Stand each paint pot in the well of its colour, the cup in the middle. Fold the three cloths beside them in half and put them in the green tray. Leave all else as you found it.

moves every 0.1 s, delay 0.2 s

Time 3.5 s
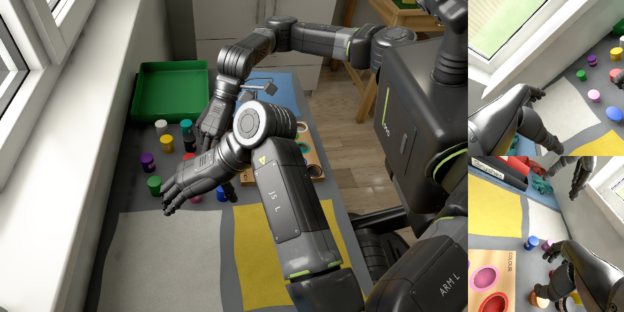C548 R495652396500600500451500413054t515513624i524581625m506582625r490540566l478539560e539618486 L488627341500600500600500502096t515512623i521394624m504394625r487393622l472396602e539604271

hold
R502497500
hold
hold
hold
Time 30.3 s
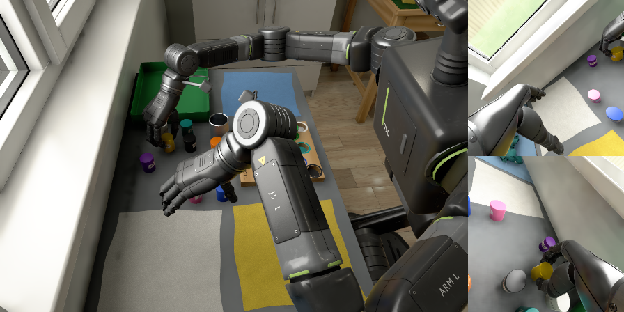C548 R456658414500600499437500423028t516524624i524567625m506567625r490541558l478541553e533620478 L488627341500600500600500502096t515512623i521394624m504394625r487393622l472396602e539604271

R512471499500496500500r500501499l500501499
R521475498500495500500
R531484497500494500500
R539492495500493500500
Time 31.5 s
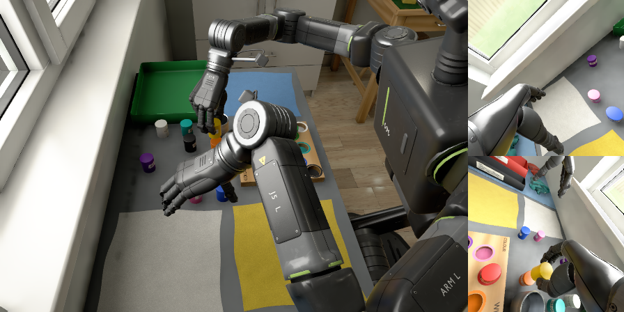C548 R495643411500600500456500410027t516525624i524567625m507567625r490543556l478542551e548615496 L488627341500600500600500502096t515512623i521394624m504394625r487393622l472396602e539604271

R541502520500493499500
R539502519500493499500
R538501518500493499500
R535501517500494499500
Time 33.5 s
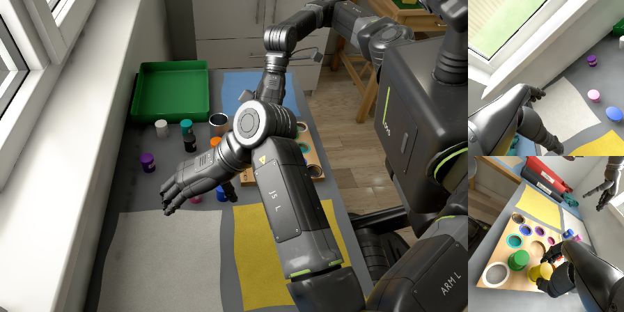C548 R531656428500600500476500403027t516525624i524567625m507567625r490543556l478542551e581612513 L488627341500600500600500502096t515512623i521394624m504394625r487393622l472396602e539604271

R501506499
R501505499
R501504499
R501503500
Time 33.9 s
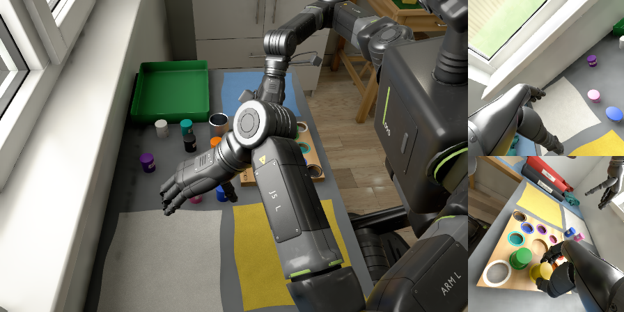C548 R531659428500600500476500403027t516525624i524567625m506567625r490543556l478542551e581612513 L488627341500600500600500502096t515512623i521394624m504394625r487393622l472396602e539604271

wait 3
Rt500507499i499496500m500496499
Rt499500500i500499500m500499500
Rt500499500i500501500m500501500
Rt500499500i500502500m500502500
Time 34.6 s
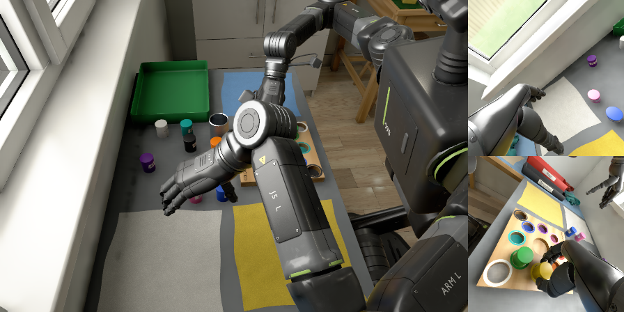C548 R531660428500600500476500403028t516524624i524567626m507567625r490543556l478542551e582612513 L488627341500600500600500502096t515512623i521394624m504394625r487393622l472396602e539604271

Rt500499500i500503500m500503500
Rt500498500i500503500m500503500
Rt500493500i500508500m500508500r500499502l500498503
Rt499494500r500498506l500499503
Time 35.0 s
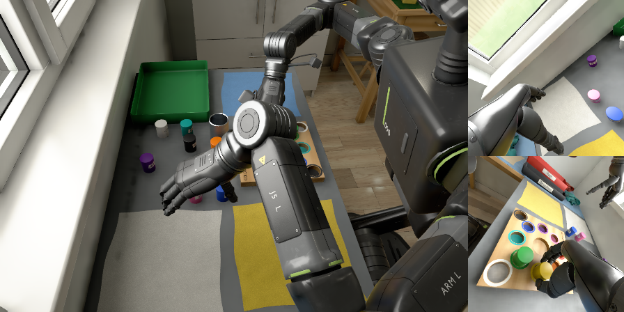C548 R531660428500600500476500403032t516522625i524570626m507569625r490543556l478542551e582612513 L488627341500600500600500502096t515512623i521394624m504394625r487393622l472396602e539604271

Rt499496500r500499505l501498505
Rm500502500
Rr500500502l500500503
Rr500500502l500500503
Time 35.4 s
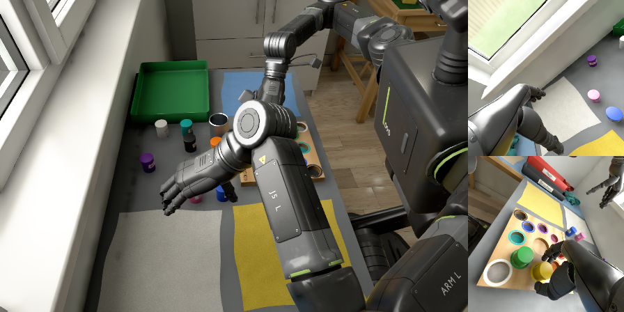C548 R531660428500600500476500403045t515516625i524577626m507577625r490541561l478540555e582612513 L488627341500600500600500502096t515512623i521394624m504394625r487393622l472396602e539604271

R500495499l500500502
R500487499r500500502
R501479499l501500501
R502474500r500500502
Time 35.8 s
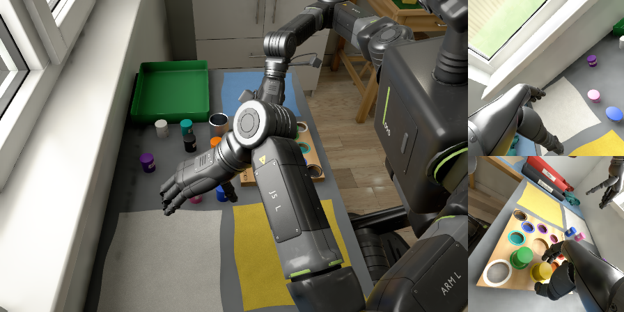C548 R531659428500600500476500403046t515516625i524577626m507577625r490541563l478540558e582612513 L488627341500600500600500502096t515512623i521394624m504394625r487393622l472396602e539604271

R498472500500502500500r500499501
R492471500500504500500r500499501l500499501
R483477499500506500500t500496500i500504500m500504500e485497496
R472486499500507500500
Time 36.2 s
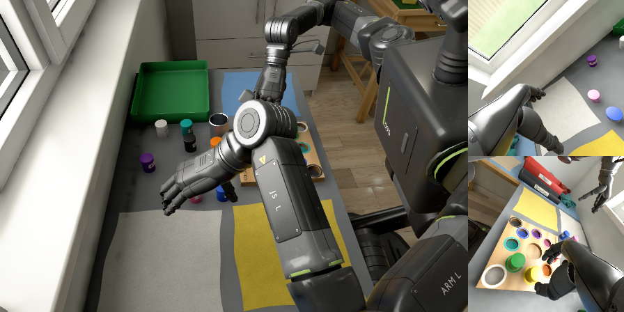C548 R530647428500600500473500404046t515516625i524577626m507577625r490540565l479539559e580610513 L488627341500600500600500502096t515512623i521394624m504394625r487393622l472396602e539604271

R464494499500508500500t500497500
R459498500500509500500
R458499500500509500500
R456500500500509501500
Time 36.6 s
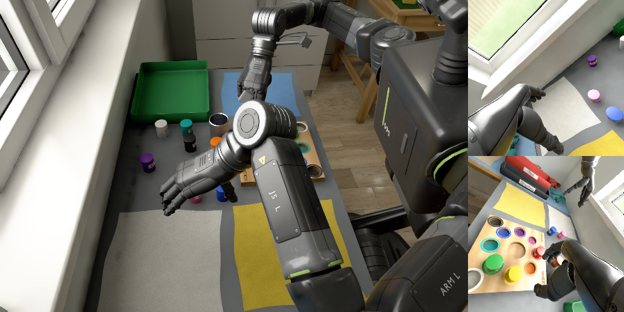C548 R516643428501600500462500407053t515513625i524581626m507581625r490540566l479539560e570612510 L488627341500600500600500502096t515512623i521394624m504394625r487393622l472396602e539604271

R455501500501509501500
R454501500501509501500
R454500500500509501500e475502484
R455500500500509501500e476500483
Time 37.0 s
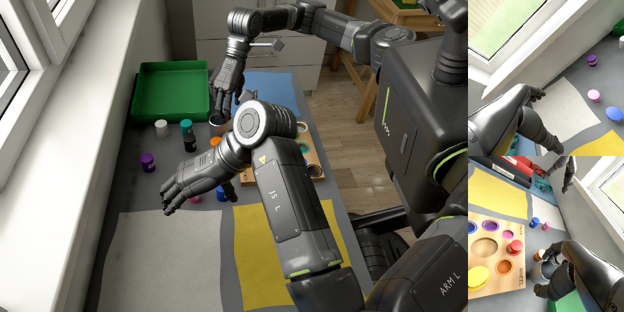C548 R496644428501600500450500413053t515513625i524581626m507581625r490540566l479539560e559615504 L488627341500600500600500502096t515512623i521394624m504394625r487393622l472396602e539604271

R456500501500510501500e476500482
R457500500500509501500
R458501500500509501500
R461502500501508501500
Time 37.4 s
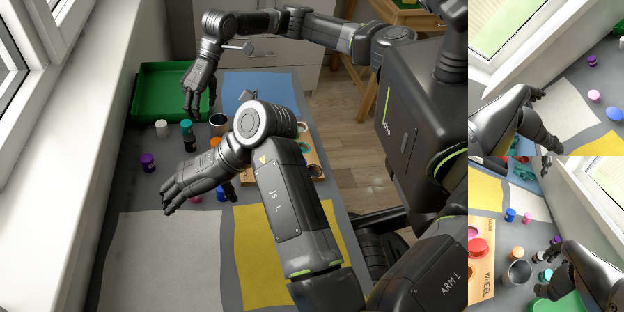C548 R480644429501600500440500420053t515513625i524581626m507581625r490540566l479539560e551615498 L488627341500600500600500502096t515512623i521394624m504394625r487393622l472396602e539604271

R464504501501508501500
R467507501500507501500
R471511501500507501500
R475512501500506501500
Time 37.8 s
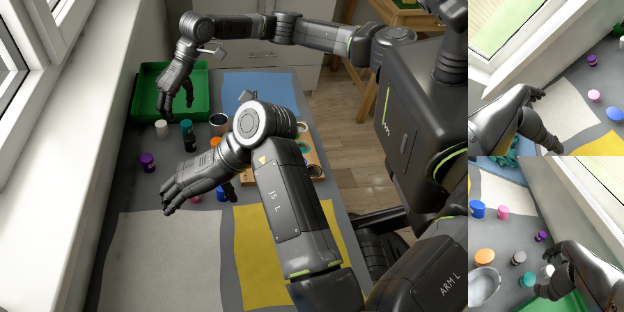C548 R461647429501600500431500428053t515513625i524581626m507581625r490540566l479539560e540616488 L488627341500600500600500502096t515512623i521394624m504394625r487393622l472396602e539604271

R478511501
R482510501
R487507500500501501500
hold
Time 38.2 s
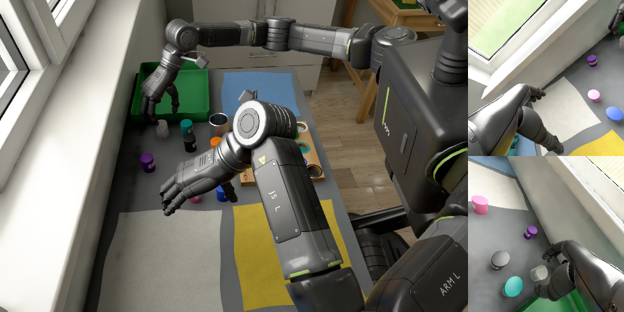C548 R452652430501600500427500431053t515513625i524581626m507581625r490540566l479539560e536617482 L488627341500600500600500502096t515512623i521394624m504394625r487393622l472396602e539604271

hold
hold
R501499500
R500500500
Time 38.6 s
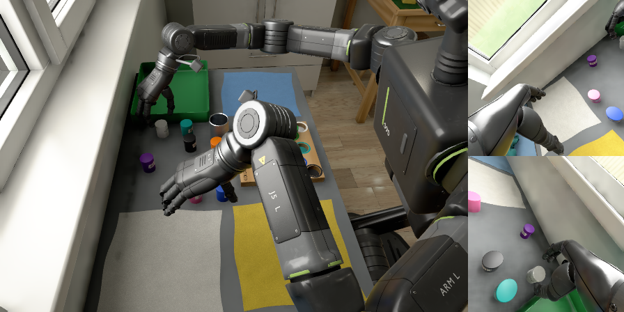C548 R450653429500600500427500432053t515513625i524581626m507581625r490540566l479539560e535618481 L488627341500600500600500502096t515512623i521394624m504394625r487393622l472396602e539604271

R500507500
R501515501e500504500
R501519501
R501517501
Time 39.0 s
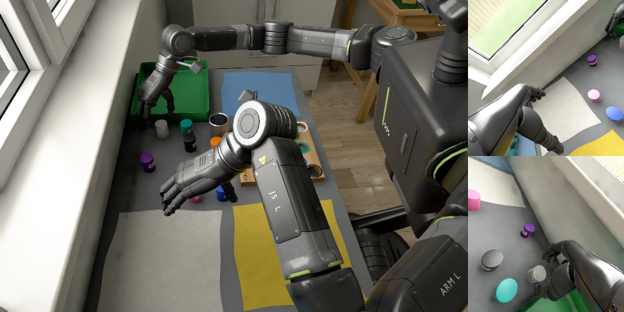C548 R450656430500600500427500432053t515513625i524581626m507581625r490540566l479539560e535619481 L488627341500600500600500502096t515512623i521394624m504394625r487393622l472396602e539604271

R501511500
hold
hold
Rt500504500i500497500m500497500
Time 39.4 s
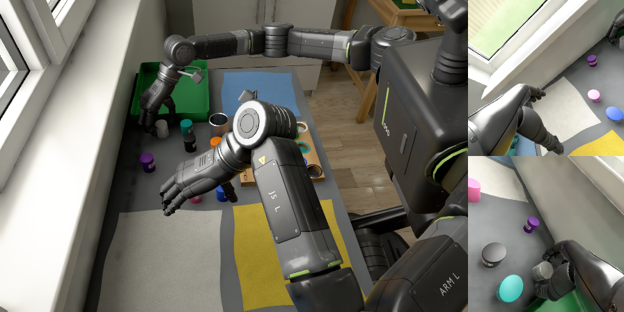C548 R450662430500600500427500432053t515513625i524581626m507581625r490540566l479539560e536621481 L488627341500600500600500502096t515512623i521394624m504394625r487393622l472396602e539604271

Rt500506500i500495500m500495500
Ri500494500m500495500
Rt500504500i500494500m500495500
Rt500504500i500494500m500495500
Rt500504500i500494500m500495500
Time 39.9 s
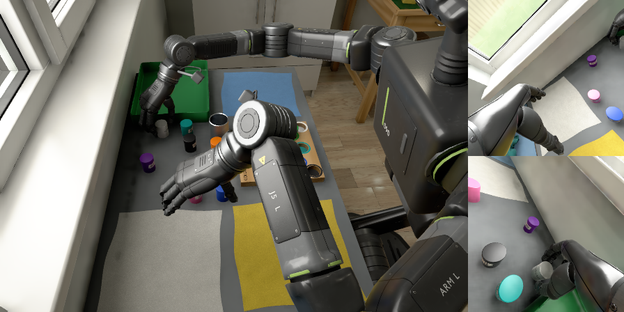C548 R450662430500600500427500432042t515518625i524575626m507575625r490540566l479539560e536621481 L488627341500600500600500502096t515512623i521394624m504394625r487393622l472396602e539604271

Rt500504500i500494500m500495500
Rt500505500i500494500m500495500
Rt500505500m500495500
Rt500500499i499499500m500495500
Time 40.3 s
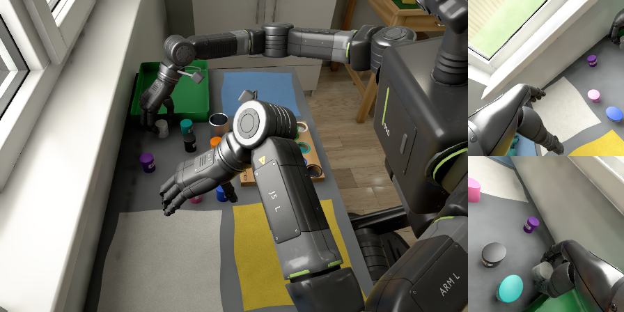C548 R450661430500600500427500432031t515523625i524568626m507569625r490540566l479539560e536621481 L488627341500600500600500502096t515512623i521394624m504394625r487393622l472396602e539604271

Rt500503499i499496499m500499499
Rt500510498i499494498m500497498r500500499l500501498
Rt501513497i499493498r500500497l501500497
Rt501512498m500497499l501500497
Rm499496499r500500497l501501497
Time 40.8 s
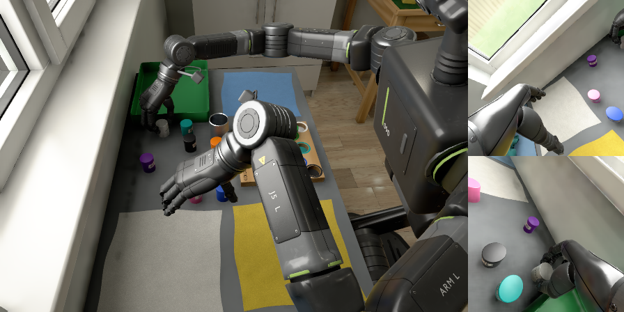C548 R450662430500600500427500432028t515523624i524566626m507567625r490540565l479539559e536621481 L488627341500600500600500502096t515512623i521394624m504394625r487393622l472396602e539604271

Rr500500497l501500497
Rt501512498l500500498
Rr500500497l500500498
Ri499493498l500500498
